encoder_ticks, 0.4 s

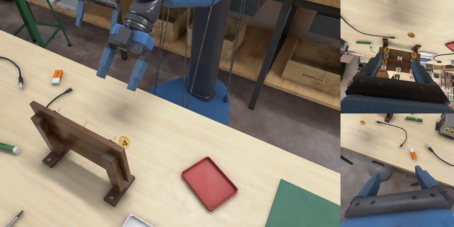R joints -22 -10 118 0 -62 160, 490 -51 112, 66 26 -71, 57 -79 24, 94. L joints -6 6 103 -14 -60 17, 631 209 139, 76 14 -64, -18 98 0, 81. Torso joints 789. Base. Camera 919 618 574, -50 -42 -76, -64 77 0
1799,1929,3388,2047,1339,3873,94,1985,2113,3217,1888,1363,2244,81,789,0,0,2048

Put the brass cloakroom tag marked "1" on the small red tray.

1798,1928,3390,2047,1339,3873,94,1965,2238,3017,1858,1450,2289,44,789,0,0,2048
